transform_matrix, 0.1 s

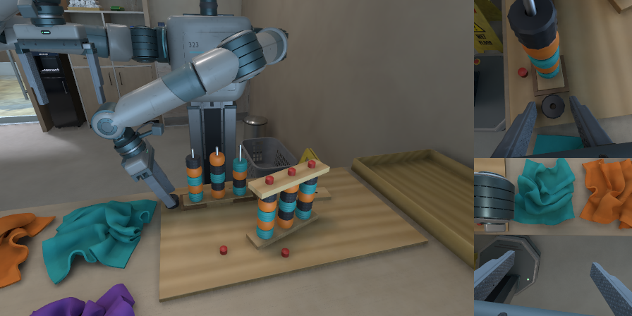R 434 -358 312, 0 0 -100, 0 -100 0, 128. L 506 -138 49, -6 41 -91, 99 13 0, 56. Base. Camera 1102 -14 495, -87 10 -48, 11 99 2
right matrix: 1.000 -0.001 -0.002 0.434 -0.001 -1.000 0.000 -0.358 -0.002 0.000 -1.000 0.312; gripper: 0.128
left matrix: -0.121 0.991 -0.059 0.506 0.904 0.134 0.406 -0.138 0.410 -0.004 -0.912 0.049; gripper: 0.056
base: 0.000 0.000 0.000

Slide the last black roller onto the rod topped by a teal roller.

right matrix: 1.000 0.000 -0.001 0.434 0.000 -1.000 -0.001 -0.358 -0.001 0.001 -1.000 0.312
left matrix: -0.122 0.991 -0.058 0.506 0.904 0.135 0.406 -0.137 0.410 -0.003 -0.912 0.032
